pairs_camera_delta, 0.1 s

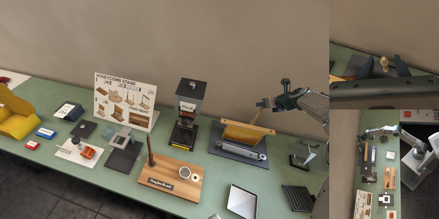R 516 -27 808, -3 6 100, 100 -6 3, 46. Base. Head 60 47. Camera 1617, 0 -68 -73

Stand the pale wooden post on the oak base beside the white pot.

position x=-1 y=+1 z=+0 grip=-40 | base forward=+0 left=+0 turn_left=+0.0 | head pan=-0.1 tilt=+0.0
